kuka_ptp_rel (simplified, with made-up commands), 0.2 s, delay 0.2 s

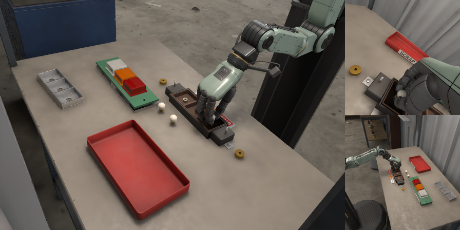R joints 13 -15 122 -1 -70 2, 469 -72 47, 0 0 -100, 97 -25 0, 12, tips 20 41 148, 31 70 149, 8 72 149, -14 49 73. Torso joints 761. Base. Camera 1071 214 597, -61 -44 -65, -65 75 10

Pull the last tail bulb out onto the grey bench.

PTP_REL {A1 0.05, A2 0.07, A3 0.66, A4 0.04, A5 -0.71, A6 -0.06}
GRIP(0.0)
SET_ring({ring_x 0.0, ring_y 0.1, ring_z -0.9})
